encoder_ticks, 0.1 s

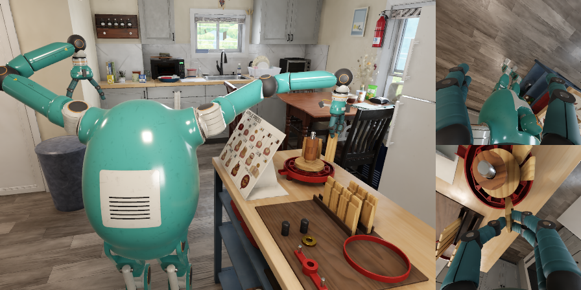R joints 108 67 97 64 76 98 114, 176 -758 222, 0 0 -100, 73 -68 -1, 4, tips 0 -10 145, 12 11 146, -12 10 146. L joints 124 99 -73 115 -55 110 0, 323 324 338, 0 0 -100, 64 -77 0, 126, tips 0 75 145, 12 -74 147, -12 -74 147. Torso joints 466. Base. Camera -942 -246 605, 93 -2 -36, -2 -100 1
3274,2807,3149,2778,2911,3160,3341,4,0,-10,145,12,11,146,-12,10,146,3454,3169,1223,3359,1423,3303,2050,126,0,75,145,12,-74,147,-12,-74,147,466,0,0,2048

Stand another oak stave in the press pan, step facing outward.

3265,2804,3147,2730,2934,3176,3586,0,0,17,129,12,-11,135,-12,-11,135,3454,3169,1223,3359,1423,3303,2050,126,0,75,145,12,-74,147,-12,-74,147,466,0,0,2048
